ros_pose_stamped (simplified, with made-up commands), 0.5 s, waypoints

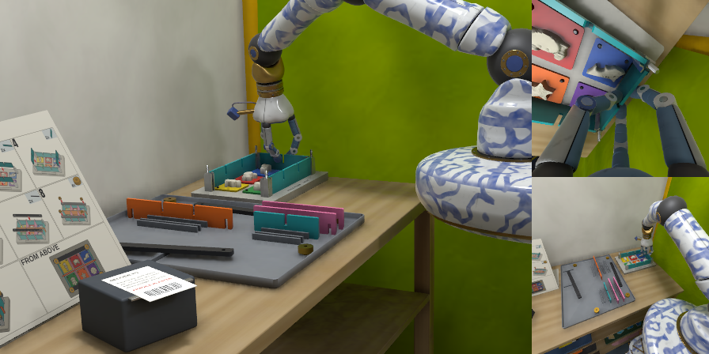R 622 -175 855, -1 -17 -99, -2 -99 17, 14, tips 0 -5 146, 17 11 148, -17 11 148. Base. Camera -255 1605 1286, 44 -86 -24, -89 -45 -4
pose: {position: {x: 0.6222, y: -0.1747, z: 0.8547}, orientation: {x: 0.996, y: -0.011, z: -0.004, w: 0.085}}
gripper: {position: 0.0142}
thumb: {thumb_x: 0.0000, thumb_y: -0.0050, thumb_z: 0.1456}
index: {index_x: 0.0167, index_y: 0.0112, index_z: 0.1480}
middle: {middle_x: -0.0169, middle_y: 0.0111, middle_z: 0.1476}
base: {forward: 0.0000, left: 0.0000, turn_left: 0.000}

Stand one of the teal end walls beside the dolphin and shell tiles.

pose: {position: {x: 0.6223, y: -0.1746, z: 0.8537}, orientation: {x: 0.996, y: -0.011, z: -0.004, w: 0.084}}
gripper: {position: 0.0222}
thumb: {thumb_x: 0.0000, thumb_y: -0.0086, thumb_z: 0.1459}
index: {index_x: 0.0210, index_y: 0.0134, index_z: 0.1480}
middle: {middle_x: -0.0201, middle_y: 0.0124, middle_z: 0.1478}
base: {forward: 0.0001, left: 0.0002, turn_left: 0.000}
